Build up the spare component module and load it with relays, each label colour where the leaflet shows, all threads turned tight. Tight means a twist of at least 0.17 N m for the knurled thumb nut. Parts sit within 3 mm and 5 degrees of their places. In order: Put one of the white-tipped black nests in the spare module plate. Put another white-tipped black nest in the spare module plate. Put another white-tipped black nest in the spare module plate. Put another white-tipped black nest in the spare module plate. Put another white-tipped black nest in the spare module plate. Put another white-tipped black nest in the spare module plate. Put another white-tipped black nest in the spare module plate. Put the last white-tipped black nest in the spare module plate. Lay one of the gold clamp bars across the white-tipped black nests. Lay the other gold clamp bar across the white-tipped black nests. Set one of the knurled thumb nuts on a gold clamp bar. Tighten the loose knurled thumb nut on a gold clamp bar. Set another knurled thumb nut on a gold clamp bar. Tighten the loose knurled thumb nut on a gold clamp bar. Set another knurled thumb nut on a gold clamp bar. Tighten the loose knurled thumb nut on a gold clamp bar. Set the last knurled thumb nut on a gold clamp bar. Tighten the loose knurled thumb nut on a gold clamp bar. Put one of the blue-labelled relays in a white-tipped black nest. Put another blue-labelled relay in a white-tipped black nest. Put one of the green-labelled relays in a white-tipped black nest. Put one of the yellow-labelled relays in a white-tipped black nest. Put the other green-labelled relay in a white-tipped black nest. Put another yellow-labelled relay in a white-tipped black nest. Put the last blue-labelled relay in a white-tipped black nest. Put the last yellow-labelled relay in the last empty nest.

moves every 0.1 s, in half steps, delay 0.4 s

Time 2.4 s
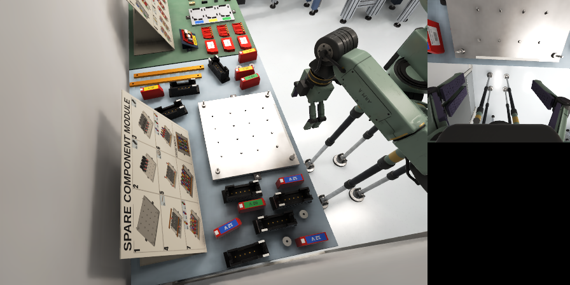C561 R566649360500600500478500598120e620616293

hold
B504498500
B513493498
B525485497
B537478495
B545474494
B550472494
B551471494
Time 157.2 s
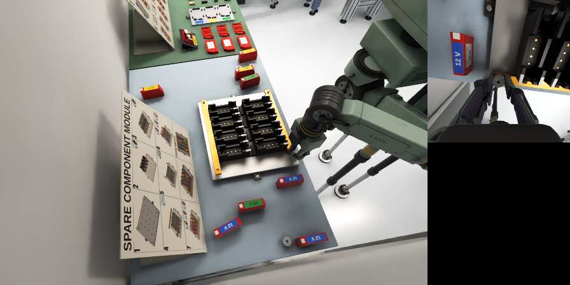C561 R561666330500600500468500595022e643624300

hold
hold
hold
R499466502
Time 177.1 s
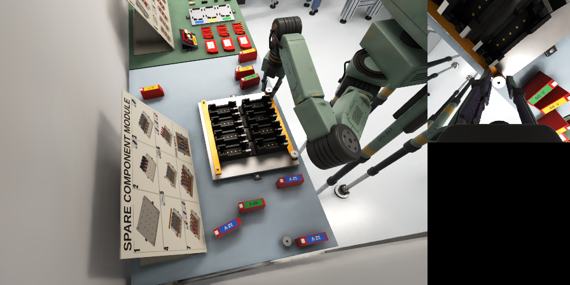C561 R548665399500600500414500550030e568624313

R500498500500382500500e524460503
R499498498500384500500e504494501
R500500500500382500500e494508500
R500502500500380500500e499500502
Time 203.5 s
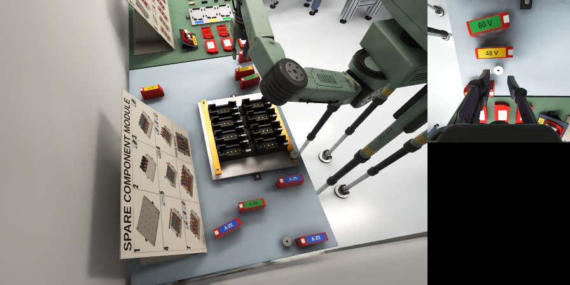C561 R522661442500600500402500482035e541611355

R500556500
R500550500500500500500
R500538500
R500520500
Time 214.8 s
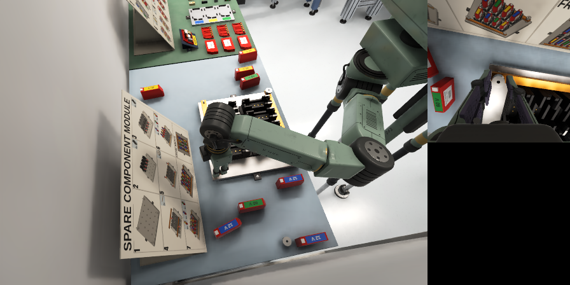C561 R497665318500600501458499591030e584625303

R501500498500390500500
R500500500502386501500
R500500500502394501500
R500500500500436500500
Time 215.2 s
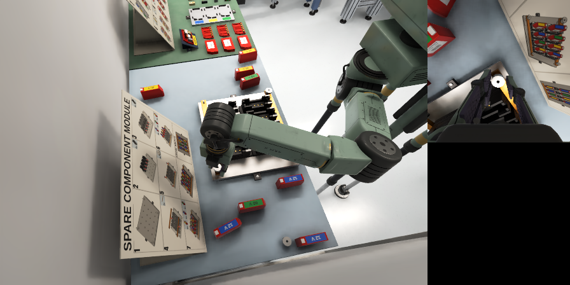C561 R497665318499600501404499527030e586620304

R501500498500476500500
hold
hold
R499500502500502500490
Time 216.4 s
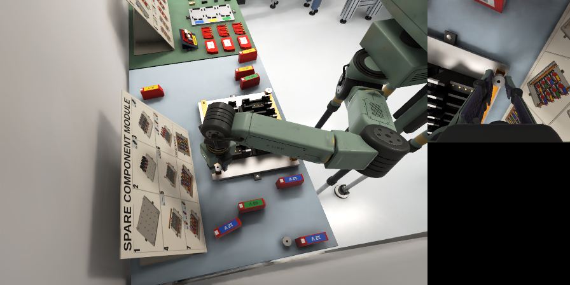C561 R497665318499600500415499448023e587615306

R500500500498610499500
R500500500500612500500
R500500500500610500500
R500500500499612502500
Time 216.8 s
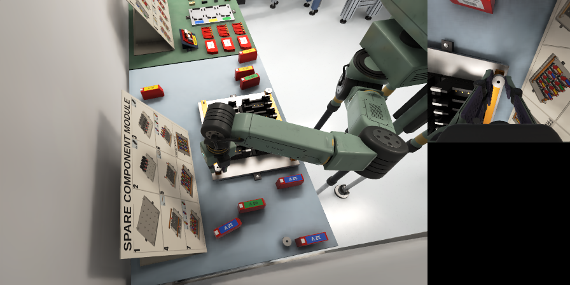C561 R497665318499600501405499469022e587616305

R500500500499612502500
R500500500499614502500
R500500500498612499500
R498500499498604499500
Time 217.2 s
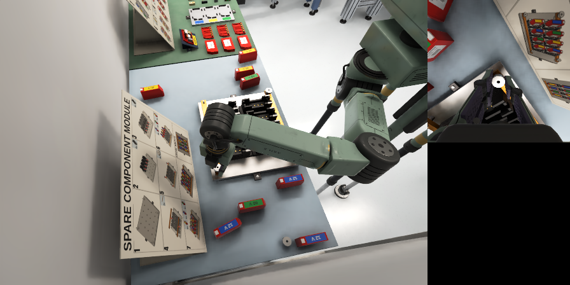C561 R497665318500600501414499552022e585621304

R498500499500564500500
R498500499499522502510
R498500499499504502507
hold
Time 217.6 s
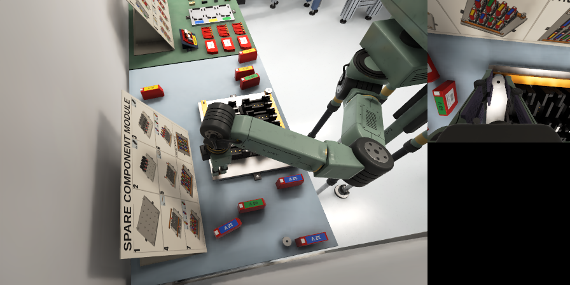C561 R498665318500600500483500599022e584626303

hold
R500500500500490500500
R500500500500452500500
R500500500500410500500
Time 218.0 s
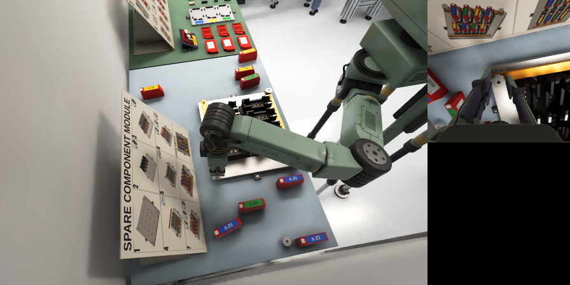C561 R497665318500600500502500600030e584627303

R502500501502392501500
R502500501502388501500
R500500500502386501500e507476504
R498500499501388498500
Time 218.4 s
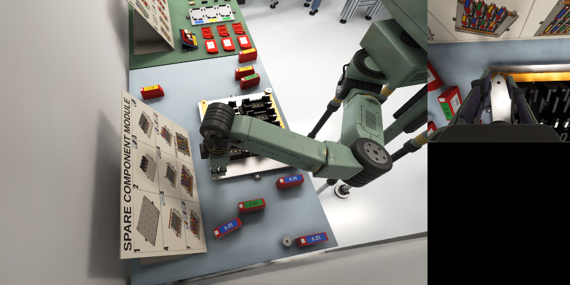C561 R497665318499600500477500597030e584626303

R501498498501388498500
R500500500502388501500
R500500500502386501500
R500500500500396500490
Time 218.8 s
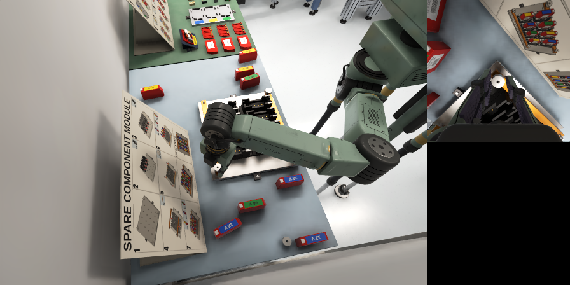C561 R497665318499600500412499547030e585622304

R500498500500434500500
R500500500500478500500
hold
R500500500500508500500
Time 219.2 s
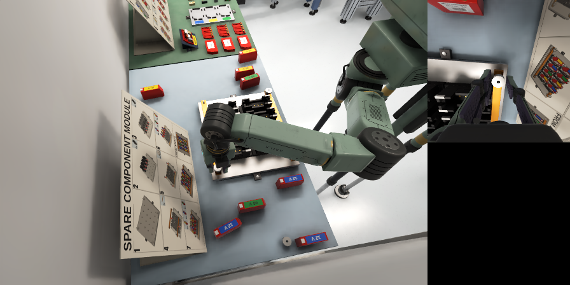C561 R497665318499600501407499464030e586618305

R500500500500548500500
R500500500500590500500
R500500500500610500500
R500500500499612502500
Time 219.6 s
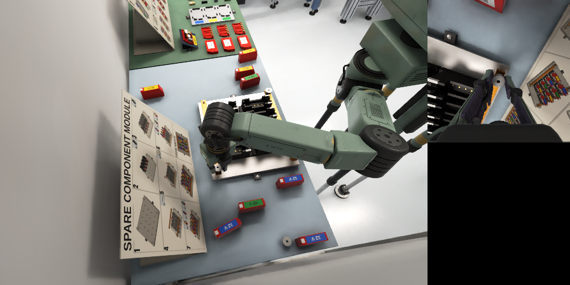C561 R497665318499600500415499448023e587616306

R500500500499612502500
R500500500500612500500
R500500500498612499500
R498500499498614501500
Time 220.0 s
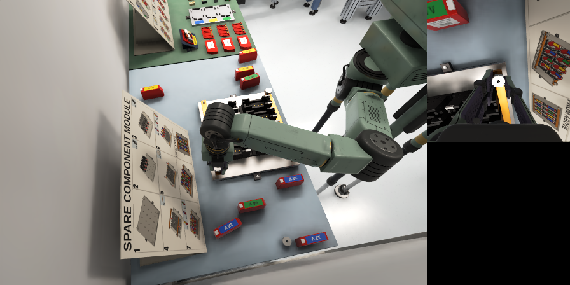C561 R497665318500600501401499511022e586619305

R498500499499612502500
R498500499499604502500
R498500499499564502500
R498500499500522500507
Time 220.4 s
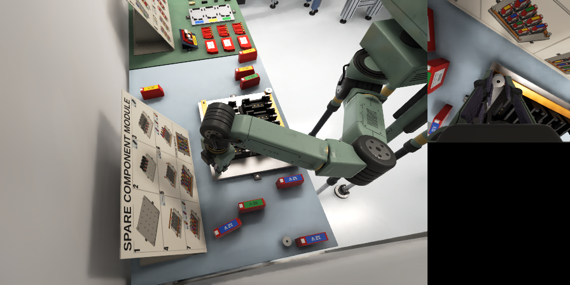C561 R498665319500600500444500583022e585624304

hold
hold
hold
R500500500500492500500
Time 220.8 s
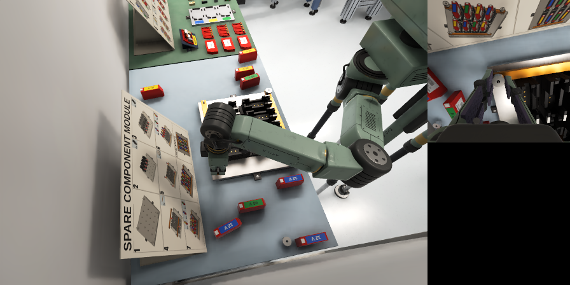C561 R498665318500600501501499600022e584627303

R500500500500454500500
R500500500500410500500
R500500500500392500500
R500500500502388501500e508478502
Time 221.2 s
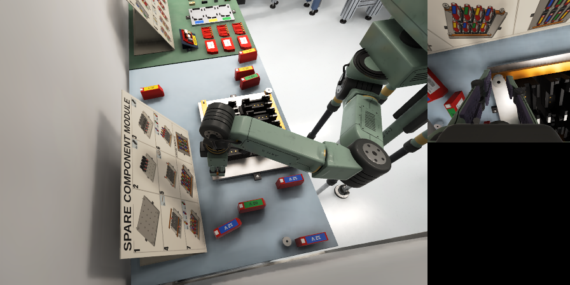C561 R497665318500600500500500600030e584627303

R500500500502388501500
R500500500500388500500
R500500500500388500500
R500500500502388501500
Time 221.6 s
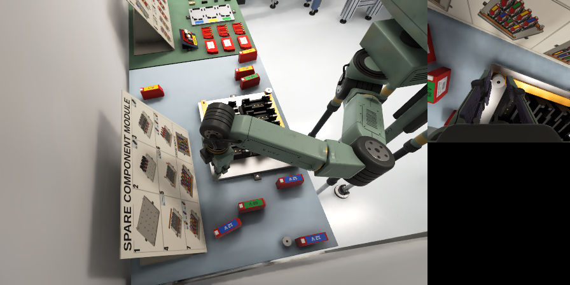C561 R497665318500600500439500579030e584625303

R500500500502388501500
R500500500500394500500
R500500500500436500500
R500500500502478501500
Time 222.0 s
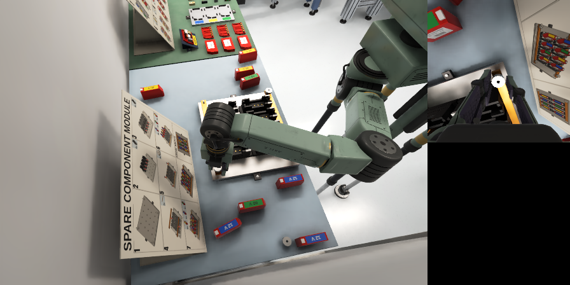C561 R497665318499600500400499506030e586620304

hold
hold
R500500500500502500490
hold
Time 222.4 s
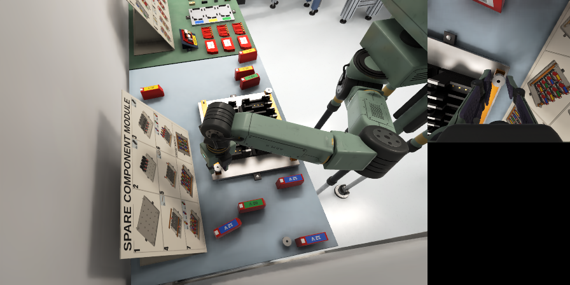C561 R497665319499600500415499448030e587616305

hold
hold
R500500500498508499500
R500500500498548499500
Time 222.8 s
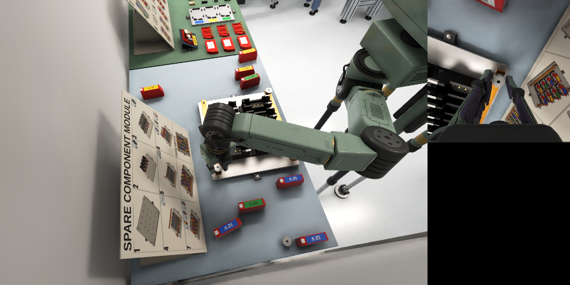C561 R497665318499600501415499448026e587616305

R500500500500590500500
R500500500500608500500
R498500499499610502500
R498500499499614502500
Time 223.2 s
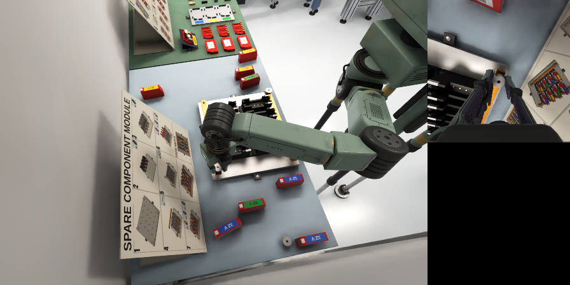C561 R497665318499600500411499454022e587616305

R498500499499610502500
R498500499499612502500
R498500499498614501500
R498500499498614501500
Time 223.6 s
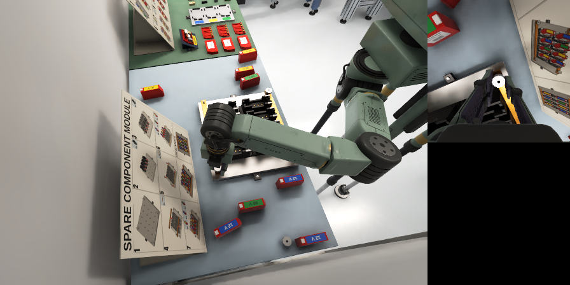C561 R498665318499600501405499533022e586621304

R498500499500606500500
R498500499500566500500
R498500501499524502507
hold
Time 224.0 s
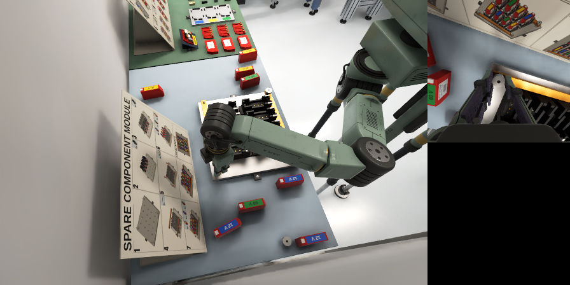C561 R498665318500600500463499593022e585625303

hold
hold
hold
hold
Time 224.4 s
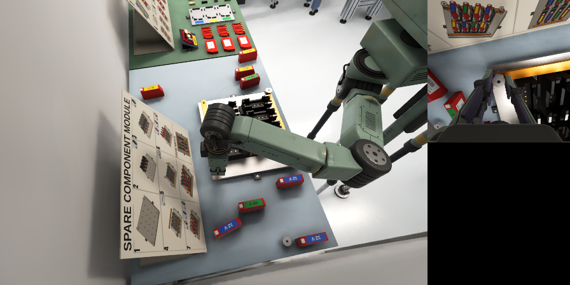C561 R498665318500600501502499600022e584627303

R500500500500492500500
R500500500500452500500
R500500500500410500500
R500500500502392501500
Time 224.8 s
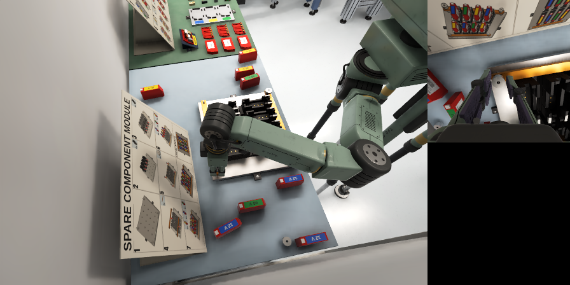C561 R497665318499600500502500600030e584627303

R500500500502390501500
R500500500501388498500e507474506
R500498500501386498500
R501498498502386501500
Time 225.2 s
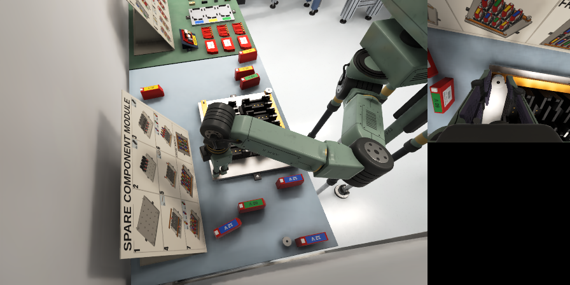C561 R497665318499600500457499590029e584626303

R501500498502386501500
R500500500500388500500
R500500500500396500490
R500500500500434500500
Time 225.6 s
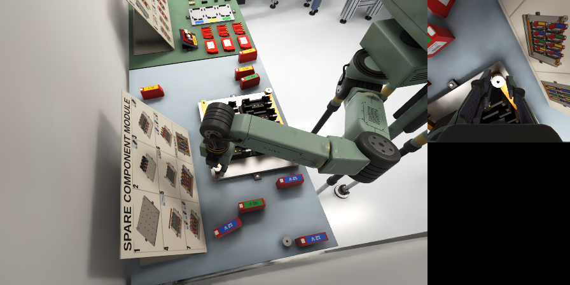C561 R497665319499600500404499527029e585621304

R500500500
hold
R500500500500508500500
R500500500500548500500
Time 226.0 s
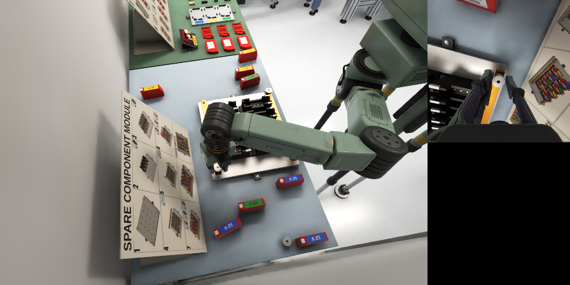C561 R497665318499600500413499451026e586616305

R500500500500590500500
R500500500500608500500
R500500500500612500500
R500500500500612500500
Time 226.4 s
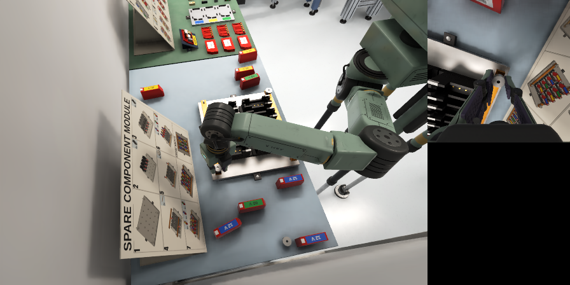C561 R497665318499600500411499453023e587616305

R500500500499612502500
R500500500499612502500
R500500500500610500500
R500500500500612500500
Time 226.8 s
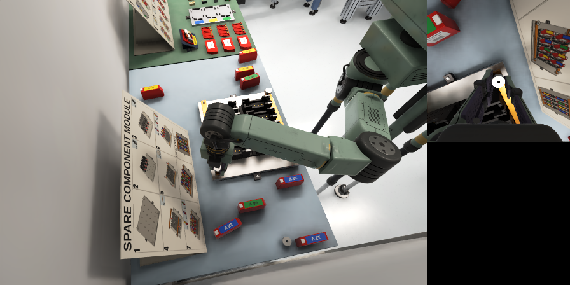C561 R497665318500600501406499533023e585621304

R498500499498606501500
R498500499498566501500
R498500499500522500510
R498500499500504500507
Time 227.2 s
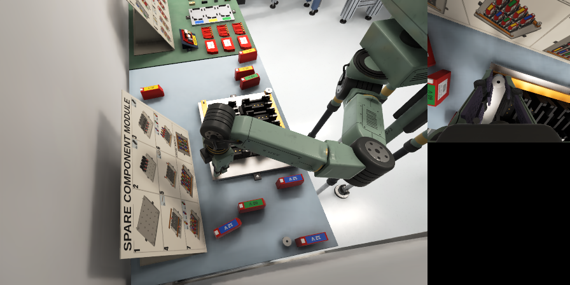C561 R498665318500600501462499592022e584625303

hold
hold
R502500501500492500500
R500500500500452500500
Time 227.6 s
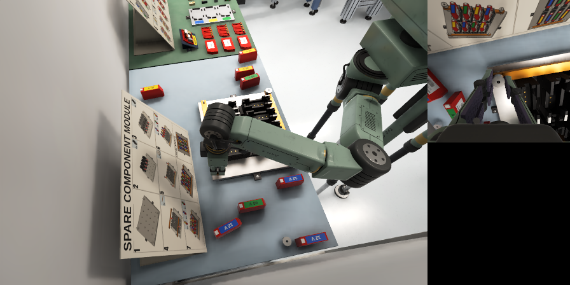C561 R497665318500600501501499600024e584627303

R500500500502410501500
R500500500502390501500
R500500500500388500500
R500500500500390500500
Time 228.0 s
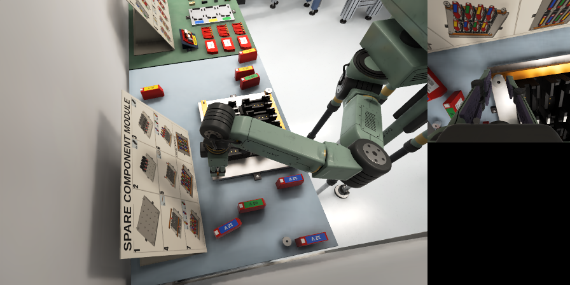C561 R497665318500600500495500600030e584627303

R500500500502388501500
R501500498502388499500e507474506
R500500500502386499500
R500500500500388500500
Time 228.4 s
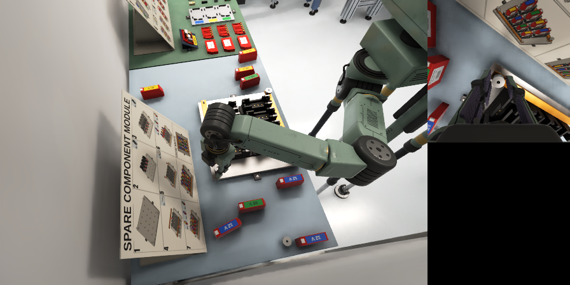C561 R497665318499600500424499564030e585624303

R500500500500396500500
R500500500500434500500
R500500500500476500500
hold
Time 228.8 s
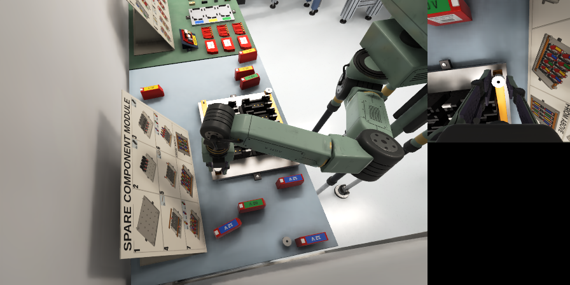C561 R497665318499600501401499485030e586619305

hold
R500500500500502500490
hold
hold
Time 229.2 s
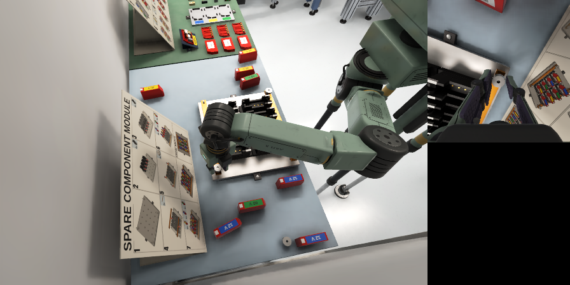C561 R497665318499600500415499447030e587616306

hold
R500500500500508500500
R500500500500548500496
R500500500500590500500
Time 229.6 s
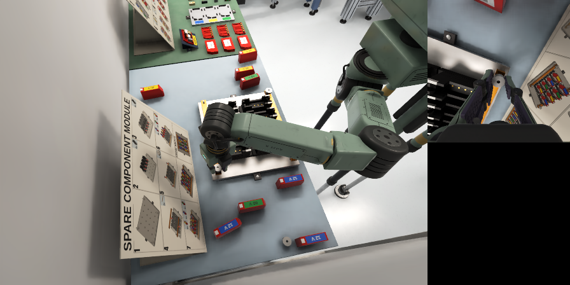C561 R497665318499600500415499448023e587616305

R500500500500610500500
R500500500499610502500
R500500500499610502500
R500500500500612500500
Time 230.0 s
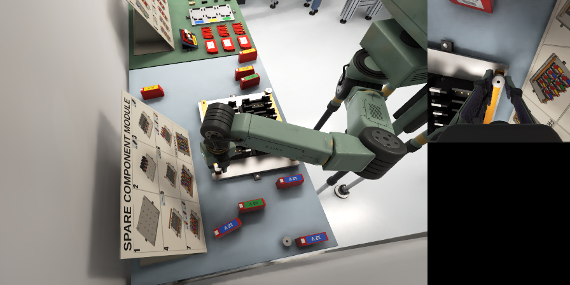C561 R497665318499600500404499471022e586617305

R500500500500612500500
R498500499498612501500
R498500499498612501500
R498500499499606502500
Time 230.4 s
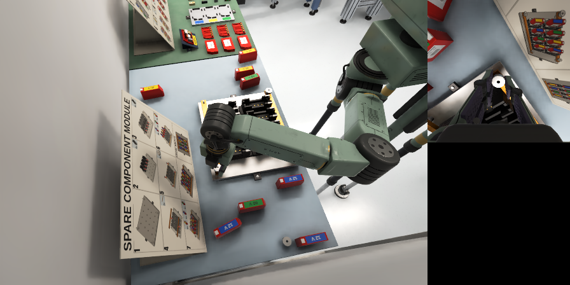C561 R497665318499600501415499552022e585622304

R498500499499566502500
R498500499499522502510
R498500499500502500507
hold
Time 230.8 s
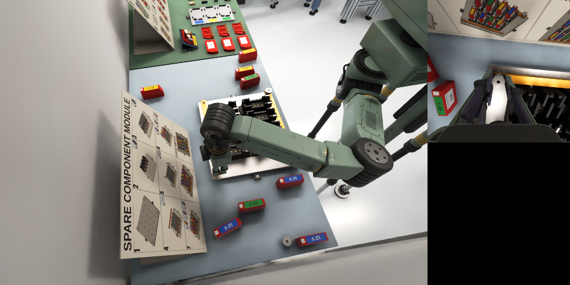C561 R498665318500600501482499598022e584626303

hold
R500500500500492500500
R500500500500452500500
R500500500500410500500
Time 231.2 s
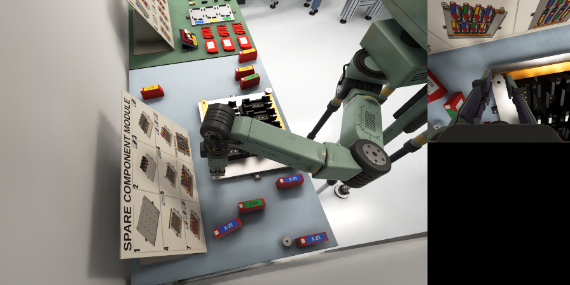C561 R497665318500600501502499600030e584627303

R500500500500392500500
R500500500500388500500
R500500500502388501500
R500500500502388501500
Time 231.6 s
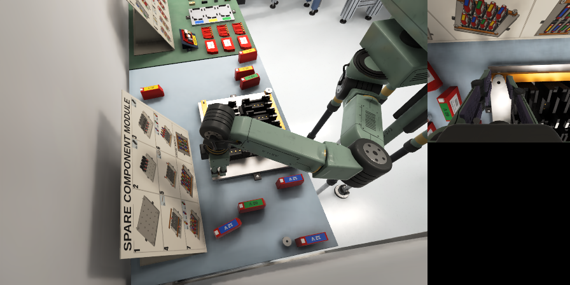C561 R497665318500600501477499597029e584627303

R500500500500388500500
R500498500500388500500
R500500500502388501500e508472507
R500500500502394501490
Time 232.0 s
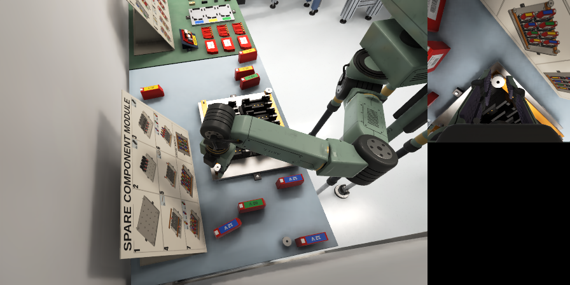C561 R497666318499600501412499547029e585623304

R501500498500432500500
hold
R500500500
R500500500500508500500
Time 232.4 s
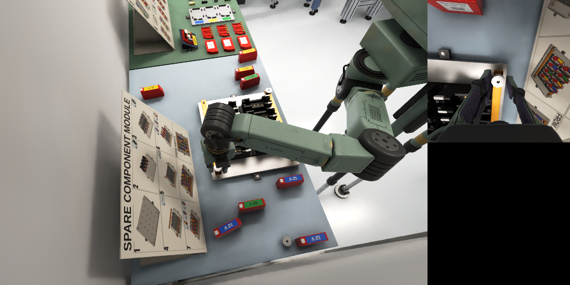C561 R497666318499600500406499465029e586618305

R500500500500548500500
R500500500500590500500
R500500500500610500500
R500500500500612500500
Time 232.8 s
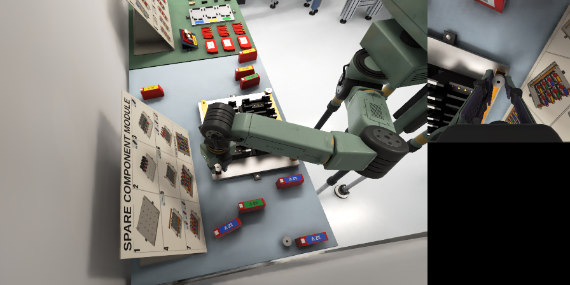C561 R497665318499600500414499448022e587616305

R500500500500612500500
R498500499499610502500
R498500499499612502500
R498500499498614501500
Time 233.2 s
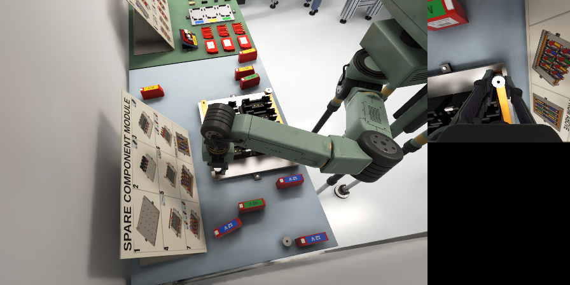C561 R497666318499600501401499513022e586620304

R498500499498612501500
R498500499499606502500
R498500499500564500500
R498500499500524500507
